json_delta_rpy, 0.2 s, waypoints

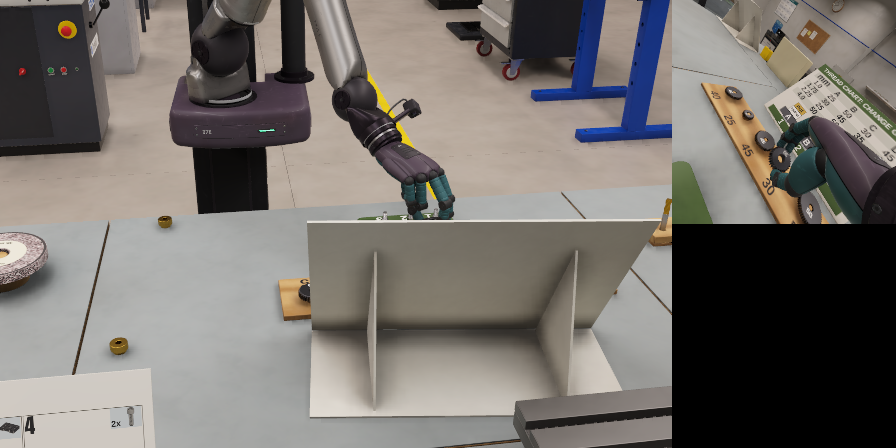R 522 348 100, 24 17 -95, 78 55 30, 33, tips 15 23 124, 24 72 125, 6 71 125, -10 43 56, -22 42 51. Base. Camera 1657 86 699, -88 8 -47, 9 100 0

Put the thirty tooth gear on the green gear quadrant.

{"arm": {"position": {"x": -60.4, "y": 18.7, "z": 0.8}, "rotation": {"roll": -2.3, "pitch": 2.8, "yaw": 5.4}, "grip": 0.19, "thumb": {"thumb_x": 1.2, "thumb_y": 15.2, "thumb_z": -3.3}, "index": {"index_x": -1.1, "index_y": -8.1, "index_z": -1.5}, "middle": {"middle_x": -0.1, "middle_y": -7.1, "middle_z": -2.0}, "ring": {"ring_x": -0.1, "ring_y": 0.2, "ring_z": -0.1}, "little": {"little_x": 0.4, "little_y": 0.0, "little_z": -0.1}}}
